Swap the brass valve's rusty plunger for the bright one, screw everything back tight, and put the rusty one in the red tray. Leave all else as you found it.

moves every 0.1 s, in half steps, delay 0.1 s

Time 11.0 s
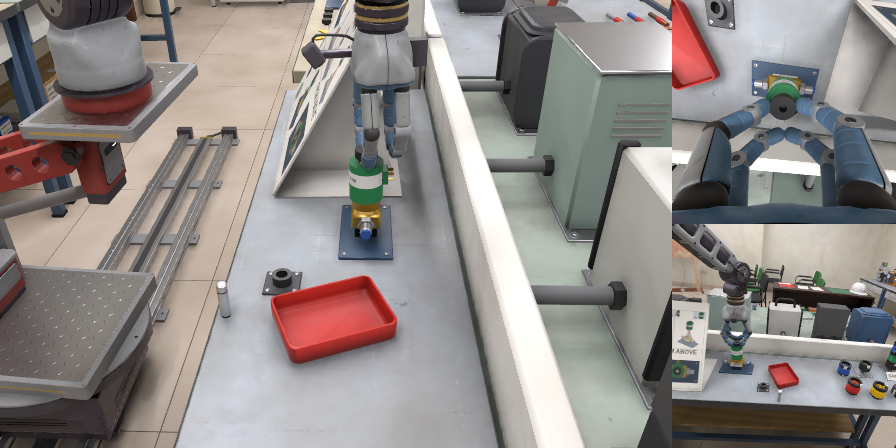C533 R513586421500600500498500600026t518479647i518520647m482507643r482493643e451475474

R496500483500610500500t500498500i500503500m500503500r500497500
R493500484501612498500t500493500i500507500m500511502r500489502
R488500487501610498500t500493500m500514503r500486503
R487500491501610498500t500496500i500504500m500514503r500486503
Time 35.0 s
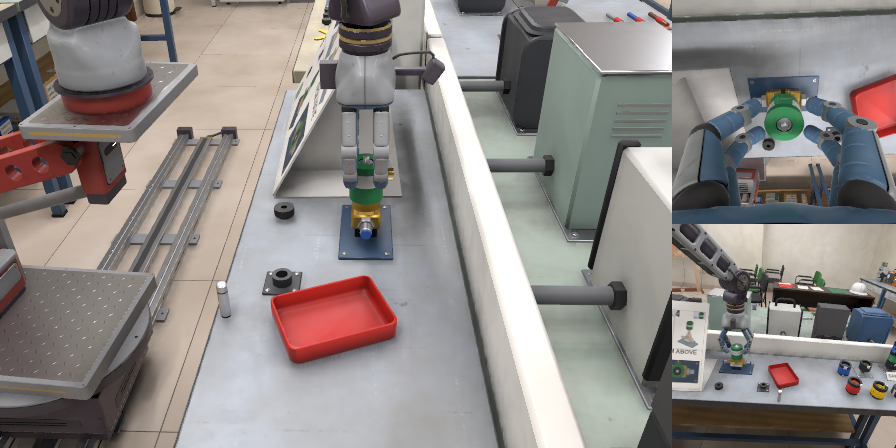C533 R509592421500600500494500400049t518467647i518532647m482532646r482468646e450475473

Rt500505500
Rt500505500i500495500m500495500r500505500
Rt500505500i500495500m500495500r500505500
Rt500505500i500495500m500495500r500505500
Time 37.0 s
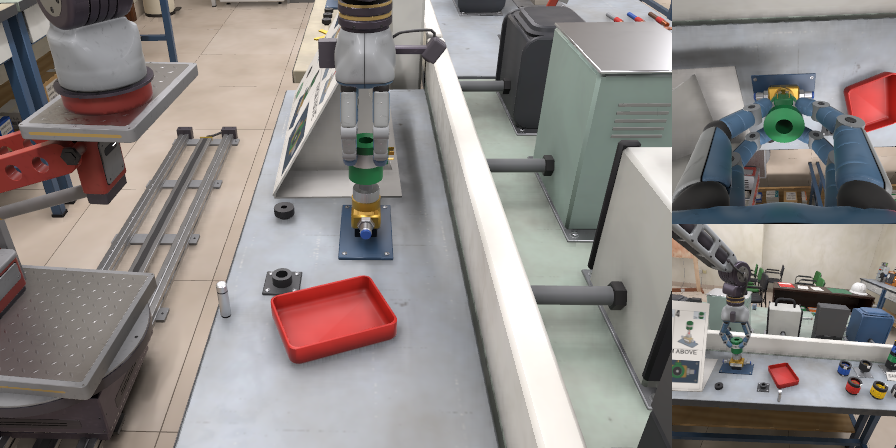C533 R509583421500600500494500400024t519480647i518520647m482519646r482481646e448473474

R504452500t500511496i500484495m500486495r500514495
R519472496i500484494m500485495r500515495
R534490494t499511496
R548518493
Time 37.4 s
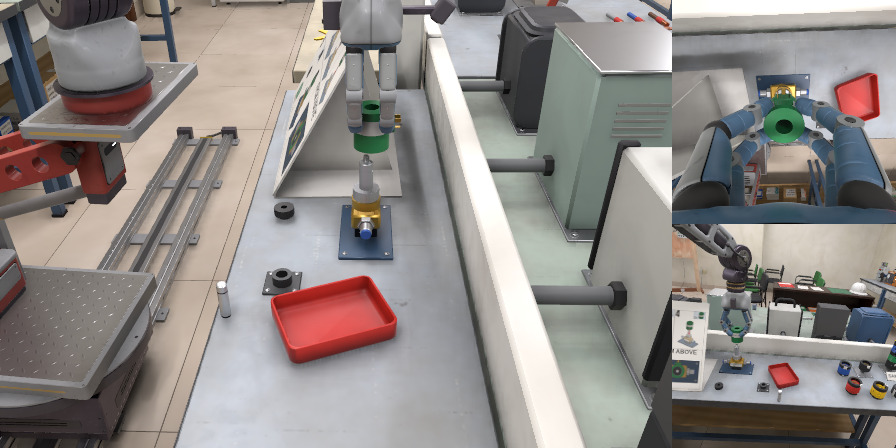C533 R512574421500600500494500400024t519481646i518520646m482519646r482481646e446471477

R555542491
R551566490
R542580492
R527586496
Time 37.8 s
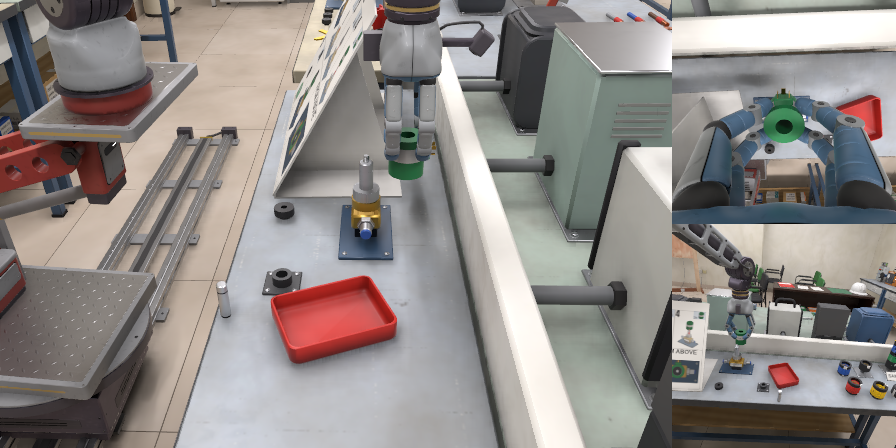C533 R522585419499600500494500400023t519481646i518520646m482519646r482481646e455479472

R517586496499502497500
R508572497
R503556499500500500500
R500536500
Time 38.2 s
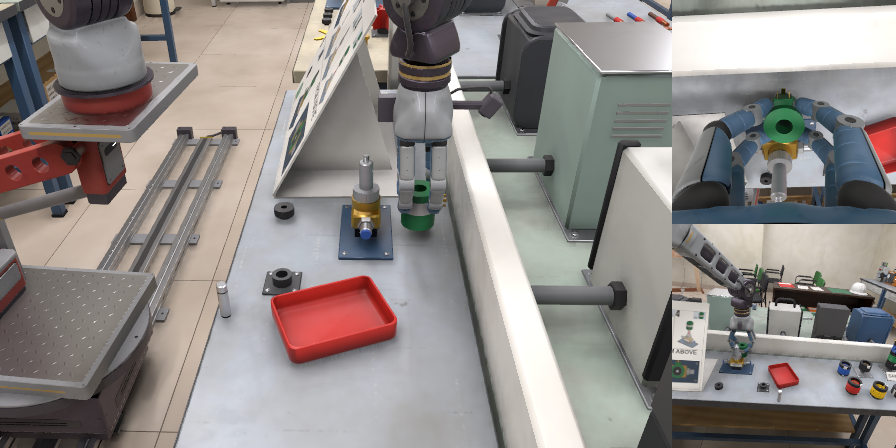C533 R526602418500600500493500400023t519481646i518520646m482519646r482481646e462489468

R499524502t500508497i500488496m500489496r500511496
R499510502t500503499i500496499m500496499r500504499
R500502500t500499500i500501500m500501500r500499500
hold
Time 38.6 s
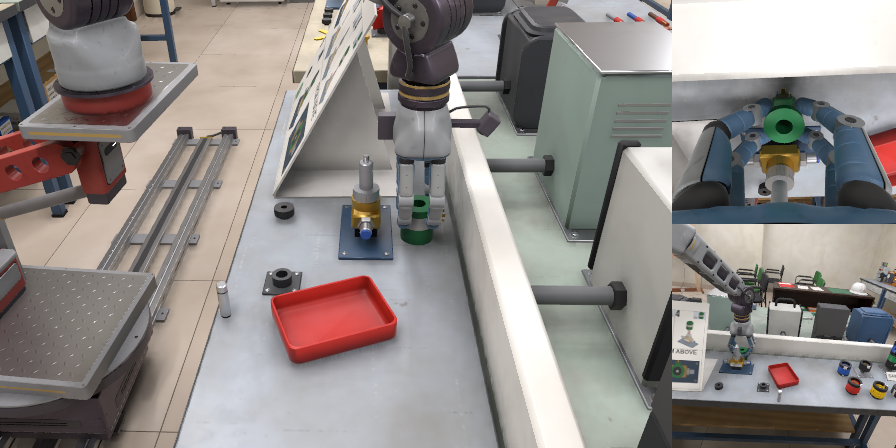C533 R526606418500600500493500400025t519480647i518521647m482519646r482481646e464492467

Rt500499500i500501500m500501500r500499500
Rm500501500
Rt500497500i500503500m500503500r500497500
Rt499493500i500507500m500507500r500493500
Rt499488500i500512500m500511500r500488500
Rt499491500i500508500r500490500
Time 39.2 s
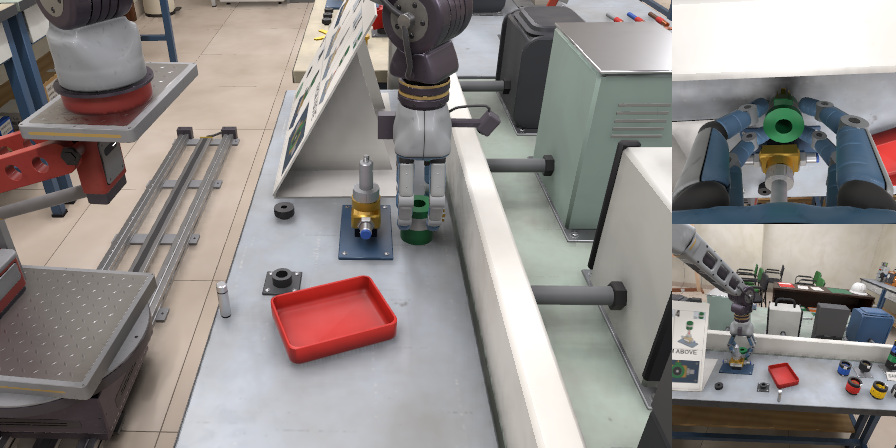C533 R526606418500600500493500400036t519474647i518526647m482525647r482475646e464492467

Rt500496500r500494500
Rm500502500
hold
hold
R500480500
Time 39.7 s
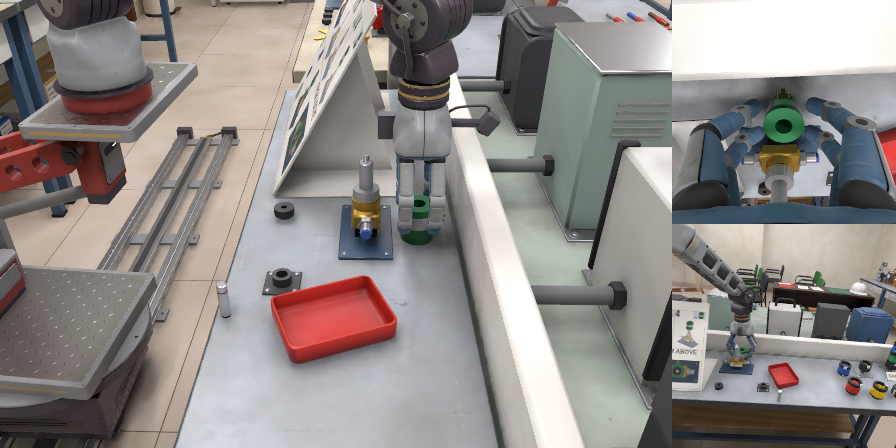C533 R526606418500600500493500400049t518468647i518532647m482532647r482468647e464492467

R500458500500504500500t500502500i500498500m500498500r500502500
R497434501500522500500
R492422503500544500500t500511498i500485497m500485497r500515497
R479414509500570500500t500502500i500498500m500499500r500501500
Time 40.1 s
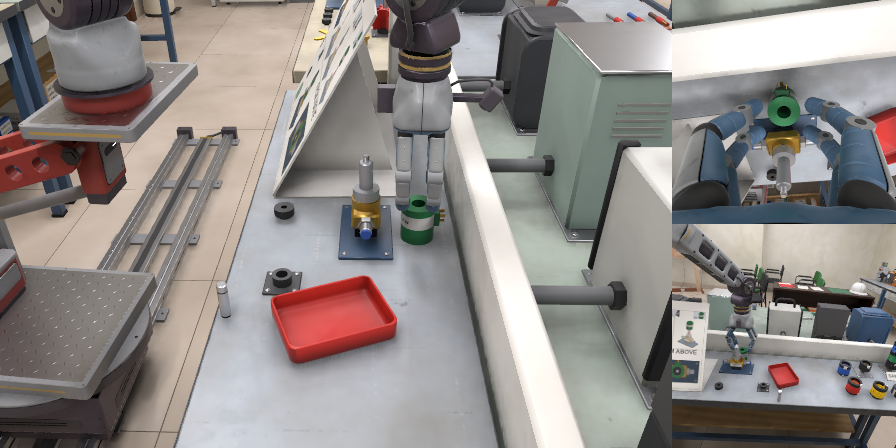C533 R525596418500600500482500402045t518470647i518531647m482531647r482469647e461488469

R468420516500588500500t500505499i500494499m500494499r500506499
R459438518501596498500t500496501i500505501m500505501r500495501
R453460521503598499500
R453484522502598501500r500497501
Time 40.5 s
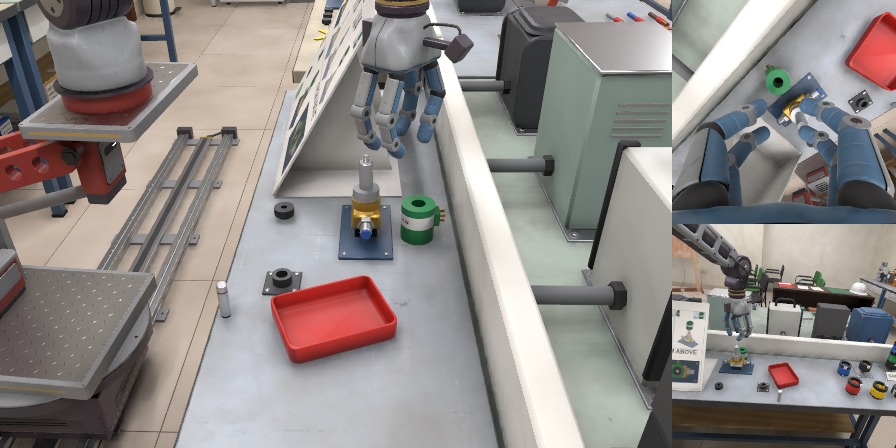C533 R518580422501600500425500434037t518473646i518526646m482526646r482474646e453476474

R460504521502598501500t500499500
R471524514502592501500
R482538508500578500500
R492554503500546500500
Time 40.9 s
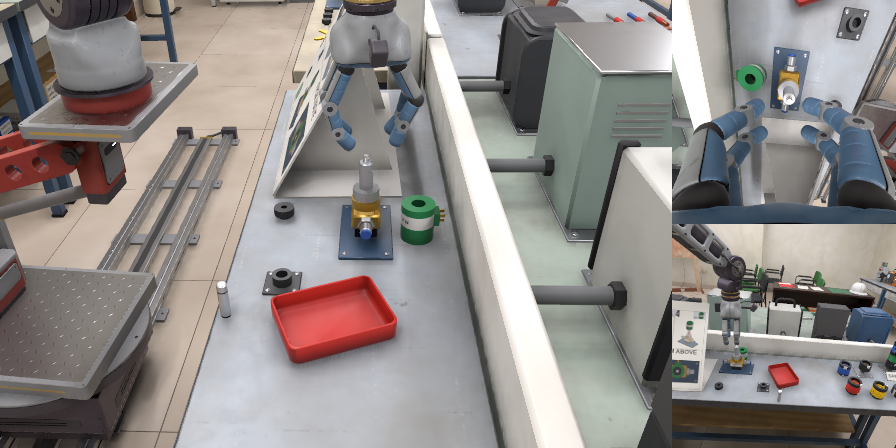C533 R510583426500600500400500498041t518471647i518528646m482528646r482471647e447471477

R497562501500516500500
R500558500
R500540500
R500522500
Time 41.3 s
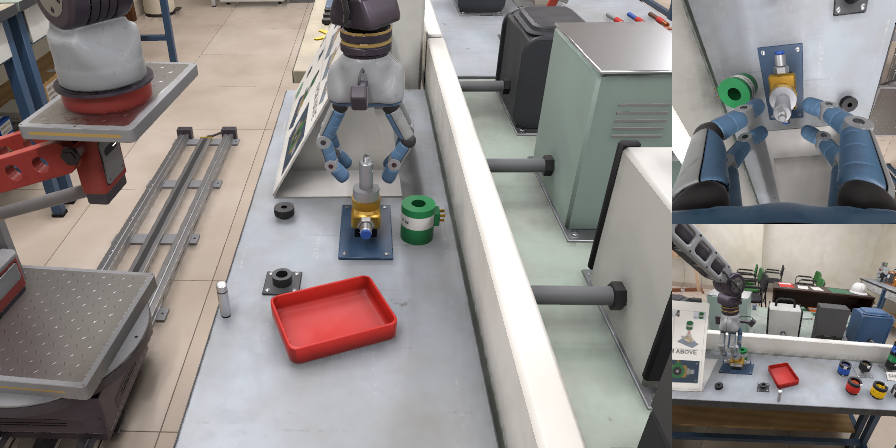C533 R509595426500600500401500512041t518471647i518528646m482528646r482471647e451475475

R500512500
R500510500
R500512500t500502500i500499500m500499500r500502500
R500508500t500505500i500495500m500496500r500505500
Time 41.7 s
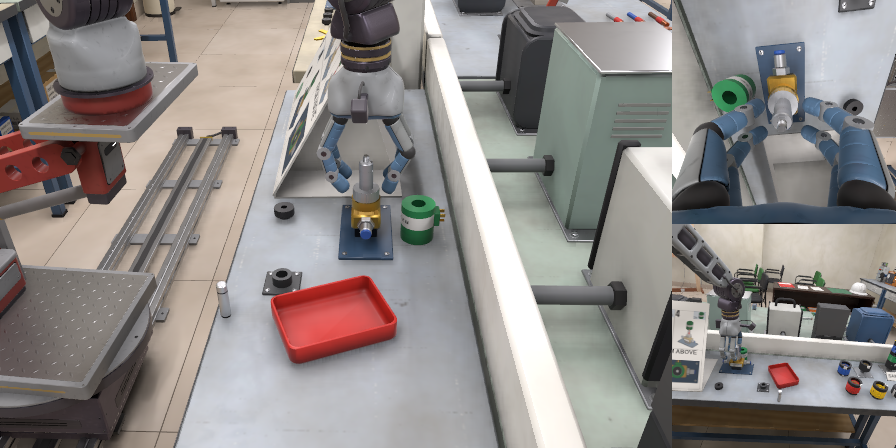C533 R509598426500600500401500512041t518471647i518528646m482528646r482471647e452476473

Rt500505500r500505500
Rt500505500i500495500m500496500r500505500
Rt500501500i500495500m500496500r500505500
Ri500495500m500496500r500505500
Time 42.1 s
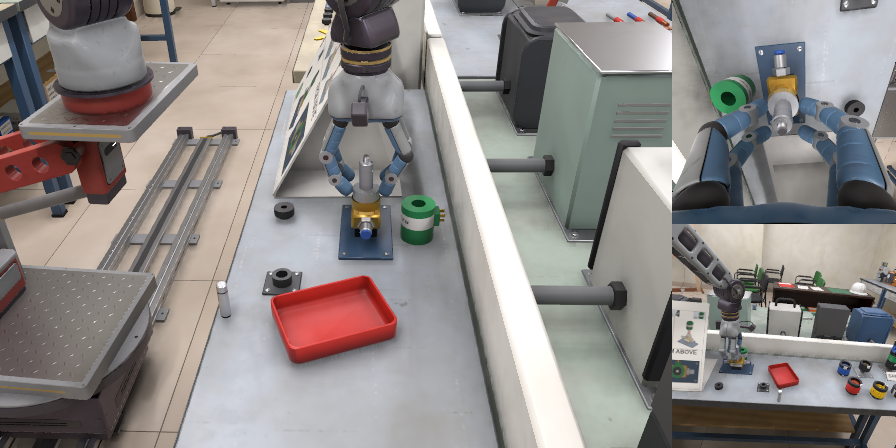C533 R509598426500600500401500512032t518476647i518524647m482524646r482477647e452477473

Ri500501500m500496500r500505500
Ri500501500m500496501r500505500
Rm500496501r500505500
Rm500495500r500505500
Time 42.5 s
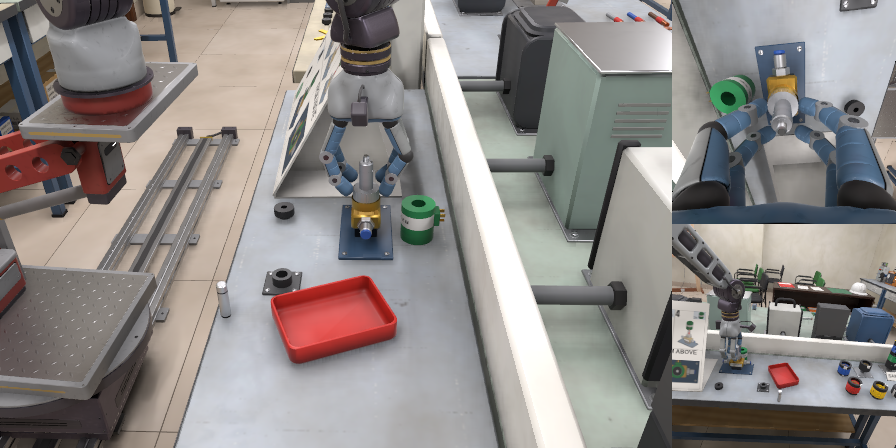C533 R509598426500600500401500512033t518475647i518524647m482520647r482482647e452477473

Rm500494500r500505500
Rm500494500r500505500
Rm500494500r500505500
Rm500494500r500505500
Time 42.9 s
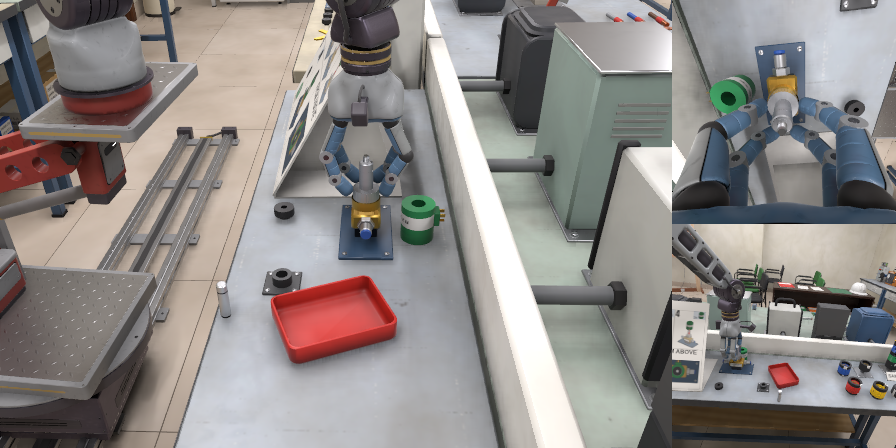C533 R509598426500600500401500512033t518475647i518524647m482514647r482488647e452477473

Rm500494500r500505500
Rm500494500r500505500
Rt500502499i500498499m500498499r500501499
Rt500518493i500475490m500478487r500522487
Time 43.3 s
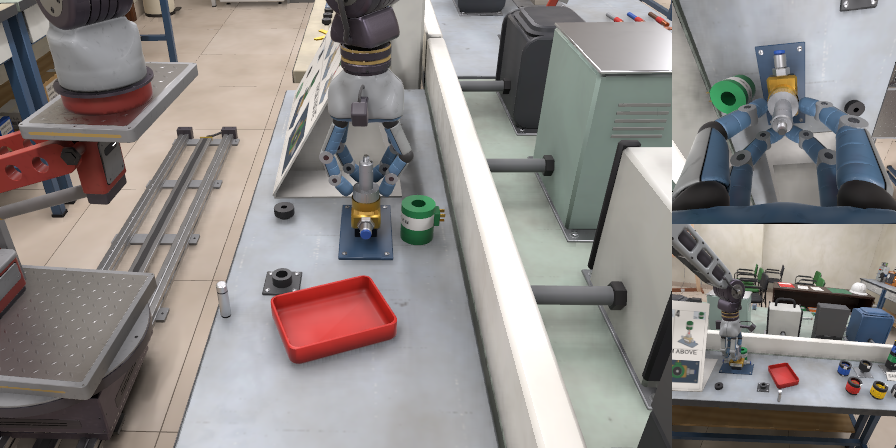C533 R509598426500600500401500512033t518475647i518524647m482508647r482493647e452477473

Rt500533484i500456475m500460469r500540469
Rt500542474i500446460m500452453r500548453
Rt500541475r500547455
Rm500453455
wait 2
R496498500500484500500
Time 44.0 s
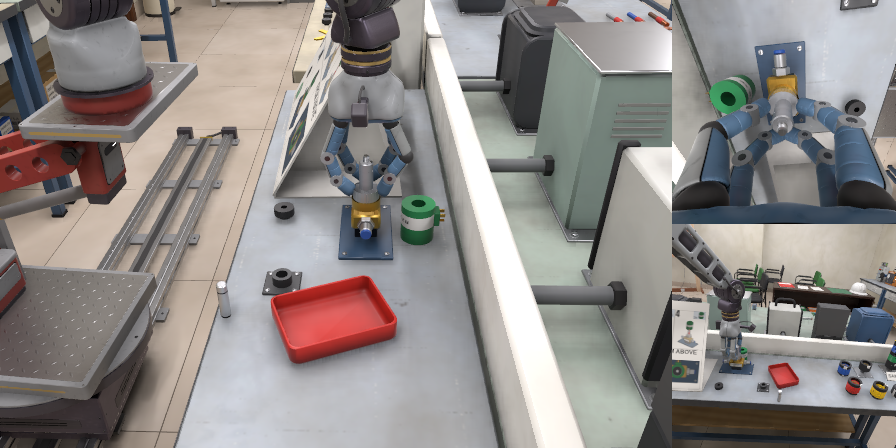C533 R509599426500600500401500512026t519479645i518521645m482505645r482496644e452477473

R494498500500468500500
R494500500500460500500
R493500502499460502500
R492498503499460502500
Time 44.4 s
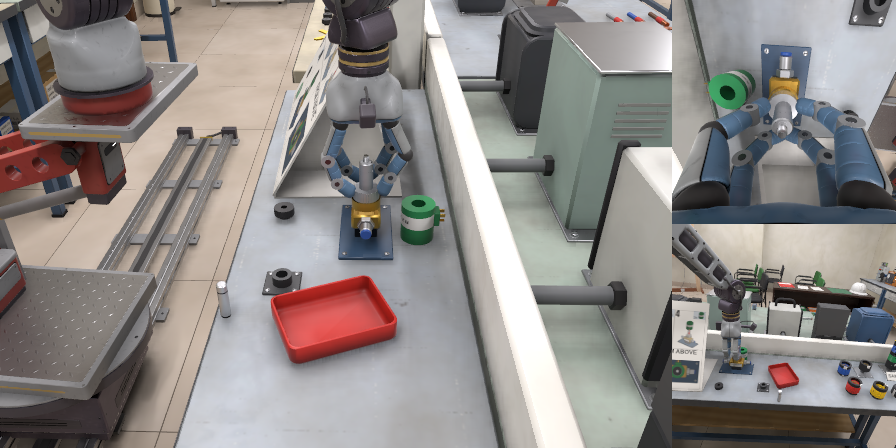C533 R509599425500600500400500494026t520479645i518520645m482505645r482496644e452477473

R492498503500458500500
R491498501500452500500
R490498498500442500500
R490498494500418500500
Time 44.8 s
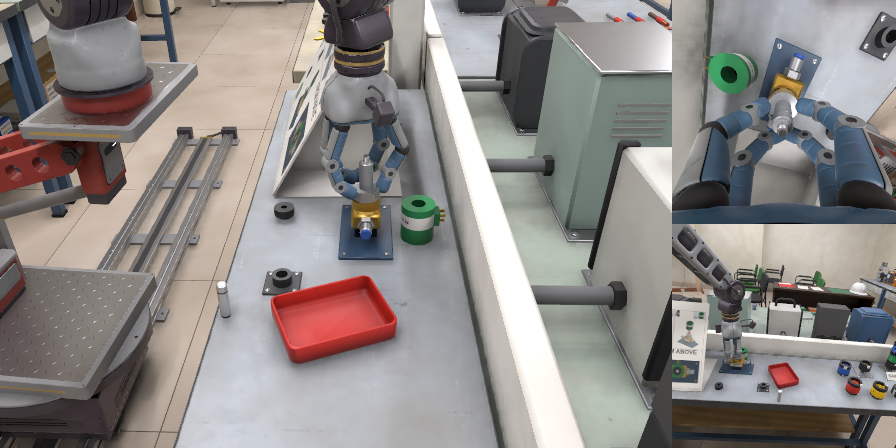C533 R507599425500600500407500463026t520479645i518520645m482505645r482496644e451476473

R487498491500396500500
R488498487499386502500
R491498486499386502500
R496498483500386500500i501448461
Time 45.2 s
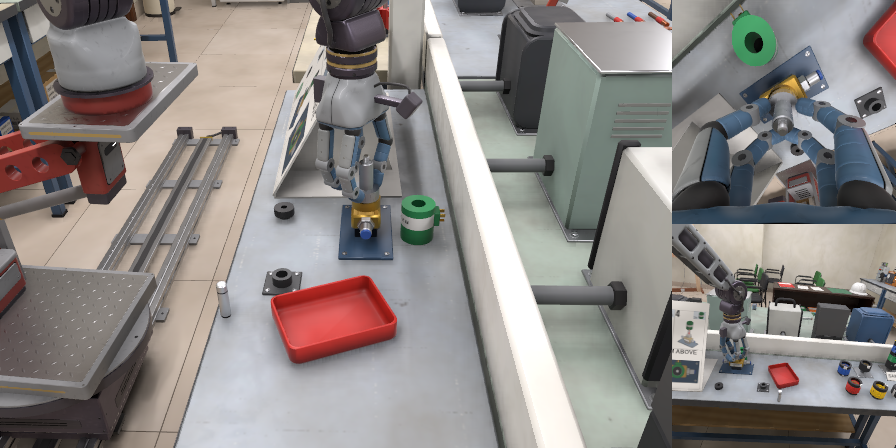C533 R505599423500600500454500411026t519479645i518520645m482505645r482496644e450476472

R498500482500386500500i501448461
R502498484498388499500t499539476i501448461
R504498484498388499500i501448461
R508500486499386502500i502447460
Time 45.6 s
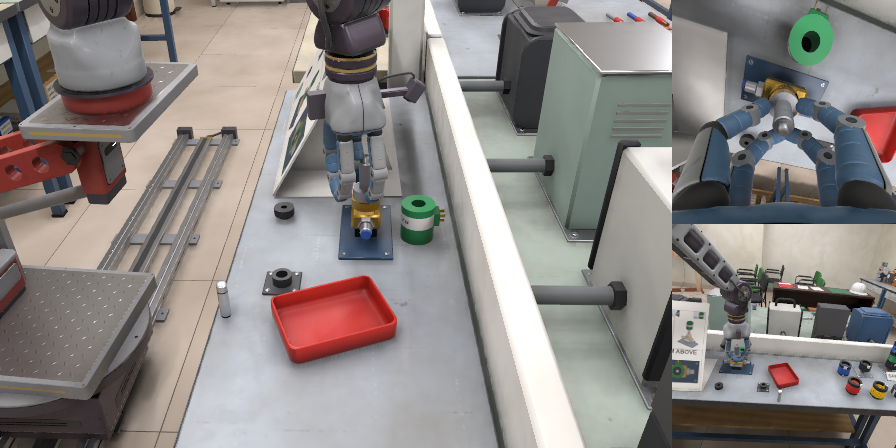C533 R505598420500600500536500407026t519479645i518521645m482505645r482496644e450477470

R511498487499386502500i502447460
R514498492500386500500i502447461
R515500495500386500500i502447461
R516498498499386502500t499539477i502447461
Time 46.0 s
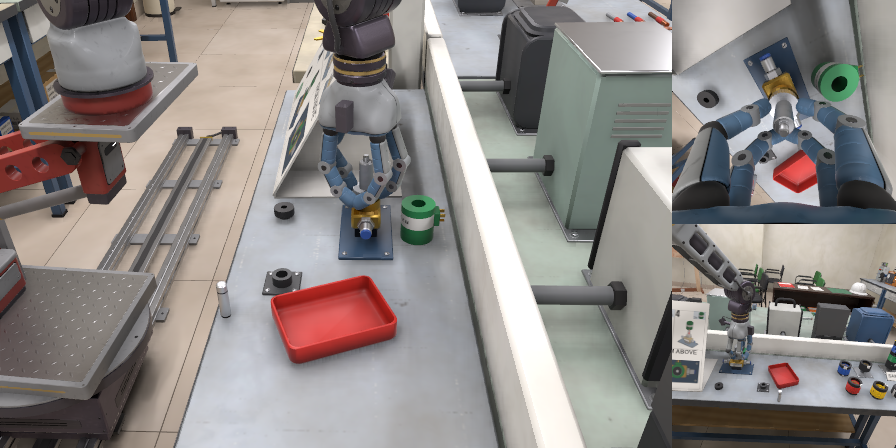C533 R507598417500600500594500466026t519479645i518521646m482505645r482496644e452479469

R517498500497386501500i502447460
R515500506500386500500i502447460
R514498508500386500500i502447460
R513498511500386500500i502447460
